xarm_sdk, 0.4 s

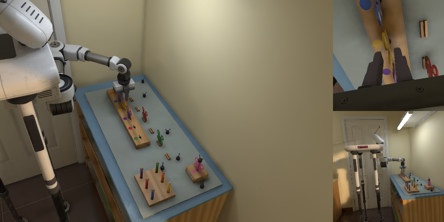R 590 135 116, 0 1 -100, 100 -1 0, 20. Base. Camera 155 -1020 1117, 40 64 -66, 88 -46 9
arm.set_servo_cartesian([589.7, 134.5, 115.5, 180.0, -0.4, 89.3])
arm.set_gripper_position(155)
base.move(0.0, 0.0, 0.0)

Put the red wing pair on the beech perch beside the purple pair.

arm.set_servo_cartesian([640.9, 75.8, 140.1, 179.9, -0.4, 89.7])
